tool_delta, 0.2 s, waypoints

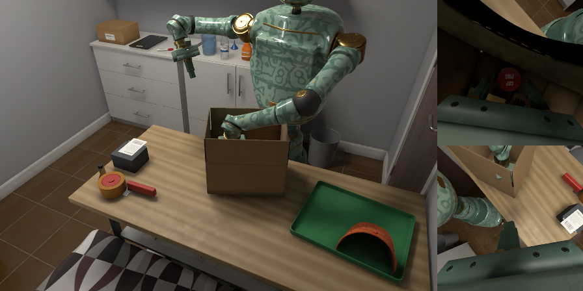R -128 567 1283, 26 90 -35, -80 0 -60, 0. L 33 866 1089, -3 96 28, 100 0 10, 65. Base. Camera 919, -1 60 80, 100 2 0

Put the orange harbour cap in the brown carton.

R500500500 L518500442500500500500 B500500500
